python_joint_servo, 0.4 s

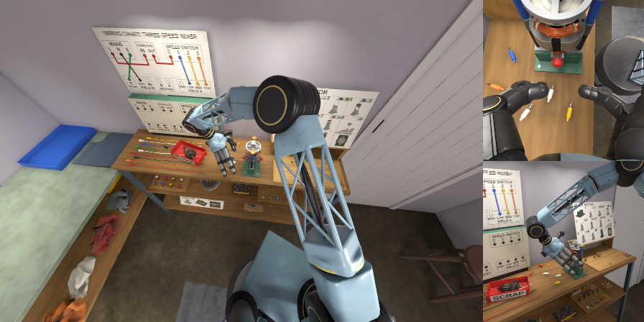R joints -48 52 30 83 -47 86 -113, 451 563 114, 26 -54 -80, -90 -44 0, 45, tips 0 -35 158, 30 124 157, 0 33 160, -30 123 159. Torso joints 532. Camera 14 242 807, 50 31 -81, 53 -85 0
arm.servo_j([-0.834, 0.901, 0.524, 1.451, -0.822, 1.504, -1.975])
arm.gripper.move(0.045)
arm.move_thumb(0.000, -0.035, 0.158)
arm.move_index(0.030, 0.124, 0.157)
arm.move_middle(0.000, 0.033, 0.160)
arm.move_ring(-0.030, 0.123, 0.159)
torso.move(0.532)

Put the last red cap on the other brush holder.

arm.servo_j([-0.828, 0.821, 0.593, 1.430, -0.730, 1.513, -1.982])
arm.move_ring(-0.030, 0.125, 0.156)
